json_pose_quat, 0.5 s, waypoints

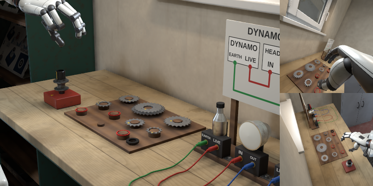R 481 209 269, 43 -25 -87, 39 -81 43, 87, tips 21 12 177, 33 120 178, 9 120 178, -14 57 94, -30 56 84. Camera 16 -1311 581, 41 86 -31, 90 -43 -1
{"arm": {"position": [0.481, 0.209, 0.269], "rotation": [0.182, 0.935, 0.246, 0.180], "gripper": 0.087, "thumb": [0.021, 0.012, 0.177], "index": [0.033, 0.120, 0.178], "middle": [0.009, 0.120, 0.178], "ring": [-0.014, 0.057, 0.094], "little": [-0.030, 0.056, 0.084]}}

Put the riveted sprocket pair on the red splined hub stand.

{"arm": {"position": [0.506, 0.178, 0.233], "rotation": [0.100, 0.914, 0.391, -0.048], "thumb": [0.022, 0.012, 0.177], "little": [-0.029, 0.056, 0.085]}}
